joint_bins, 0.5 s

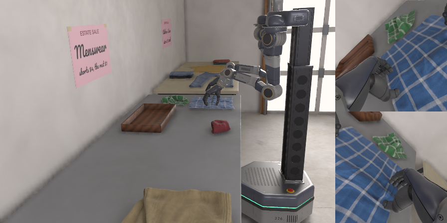R joints -8 -12 13 110 6 -60 -5, 413 -220 791, 3 0 -100, 100 1 3, 49, tips 15 15 125, 21 79 125, 4 79 125, -13 79 122, -28 81 109. L joints -50 3 12 98 -22 -69 35, 422 7 790, 2 0 -100, -100 8 -2, 49, tips 15 -15 124, 21 -79 125, 4 -79 125, -13 -79 122, -28 -81 109. Torso joints 599. Base. Camera 389 1973 1357, 16 -94 -30, -99 -15 -5

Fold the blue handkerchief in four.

128 134 128 129 125 119 130 171 128 124 128 128 132 128 128 132 128 128 133 128 128 131 128 129 131 128 129 127 123 129 171 128 132 128 128 124 128 128 124 128 128 124 128 129 125 128 128 128 128 128
